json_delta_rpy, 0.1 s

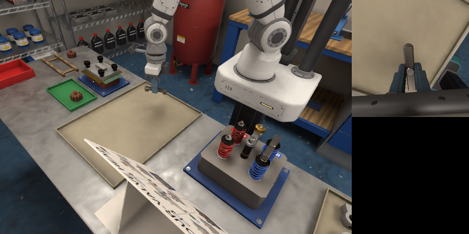R 358 -258 95, 0 -1 -100, -88 -47 0, 15. Base. Camera 841 207 570, -59 -44 -68, -64 77 6

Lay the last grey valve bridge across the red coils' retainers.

{"arm": {"position": {"x": 3.7, "y": 25.3, "z": 8.8}, "rotation": {"roll": 0.0, "pitch": 0.3, "yaw": 4.1}, "grip": 0.00}}
